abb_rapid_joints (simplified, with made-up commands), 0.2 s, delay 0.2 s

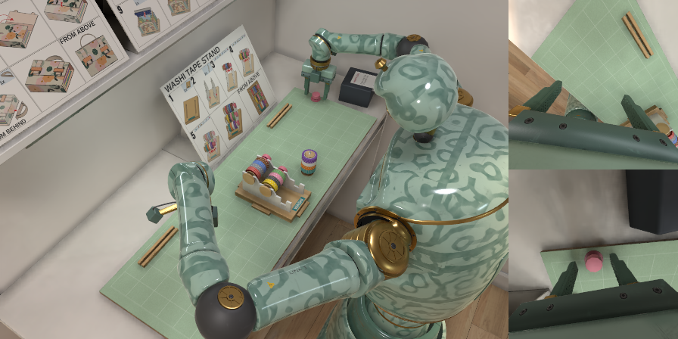R joints 93 62 -92 71 -119 95 -117, 546 -489 37, 0 0 -100, -99 -13 0, 60. L joints 134 64 -118 116 -110 104 -131, 448 320 177, -1 0 -100, 57 -82 -1, 110. Torso joints 250. Base. Camera 36 753 1048, 36 -58 -73, -85 -53 0
T_ROB_R: MoveAbsJ [92.8,62.1,-92.4,71.0,-119.1,94.6,-116.6], v10, fine, tool0;
T_ROB_R: g_MoveTo 59.7;
T_ROB_L: MoveAbsJ [133.5,64.5,-117.6,115.7,-110.1,104.3,-130.7], v10, fine, tool0;
T_ROB_L: g_MoveTo 110.0;
Set_torso [249.9];
Set_base [0.0,0.0,0.0];

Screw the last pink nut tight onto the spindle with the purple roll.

T_ROB_R: MoveAbsJ [92.5,62.1,-92.3,70.9,-119.0,94.2,-116.4], v10, fine, tool0;
T_ROB_R: g_MoveTo 19.7;
Set_base [0.0,0.2,0.0];
